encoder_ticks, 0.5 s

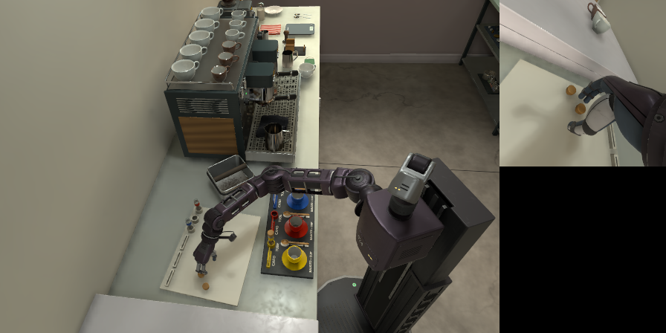R joints 70 42 -74 67 87 -51 -19, 623 -198 34, -1 0 -100, 78 62 -1, 46, tips 13 10 104, 20 68 105, 5 68 105, -8 34 56, -18 33 50. Torso joints 692. Base. Camera 550 422 1208, -13 -66 -74, -96 28 -8
2845,2523,1206,2815,3035,1463,1836,46,13,10,104,20,68,105,5,68,105,-8,34,56,-18,33,50,692,0,0,2048

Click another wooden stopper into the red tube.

2853,2409,1227,2604,3060,1467,1734,46,13,10,104,20,69,105,5,68,105,-8,34,56,-18,33,49,692,0,0,2048
